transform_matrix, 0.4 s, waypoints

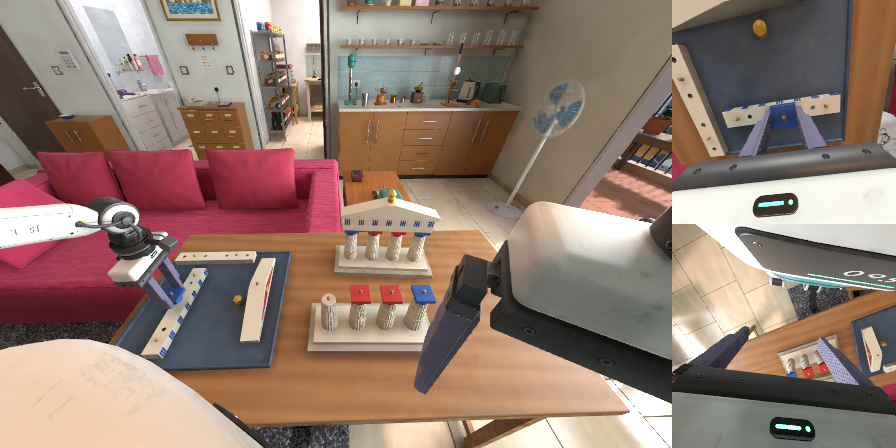R 248 -61 374, 0 0 -100, 1 100 0, 128. L 248 585 86, 0 1 -100, -86 -50 0, 43. Base. Camera 146 41 593, 69 38 -61, 48 -88 0
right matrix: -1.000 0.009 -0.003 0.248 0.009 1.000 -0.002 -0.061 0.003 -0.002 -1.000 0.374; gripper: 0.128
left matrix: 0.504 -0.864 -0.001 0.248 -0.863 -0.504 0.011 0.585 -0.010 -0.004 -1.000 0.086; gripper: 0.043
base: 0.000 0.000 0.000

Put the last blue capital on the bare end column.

right matrix: -1.000 0.009 -0.003 0.248 0.009 1.000 -0.001 -0.060 0.003 -0.001 -1.000 0.374
left matrix: 0.497 -0.868 0.003 0.305 -0.868 -0.497 0.003 0.449 -0.001 -0.004 -1.000 0.124; gripper: 0.028
